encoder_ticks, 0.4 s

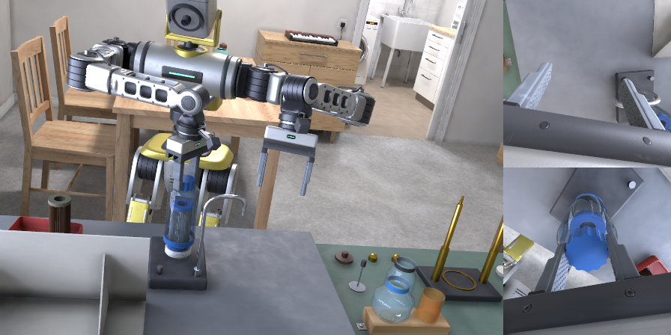R joints 95 -5 -91 78 -84 89 -164, 400 106 233, 0 0 -100, 92 -39 0, 45. L joints 95 65 -77 99 -96 90 33, 500 341 318, 34 -1 -94, 0 -100 1, 83. Torso joints 423. Base. Camera 1534 371 796, -91 -9 -40, -16 98 14
3131,1990,1008,2932,1087,3066,179,45,3125,2789,1167,3175,956,3068,2428,83,423,0,0,2048

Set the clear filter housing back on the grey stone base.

3101,1990,984,2938,1063,3038,183,36,3125,2789,1167,3175,956,3068,2429,83,423,0,0,2048
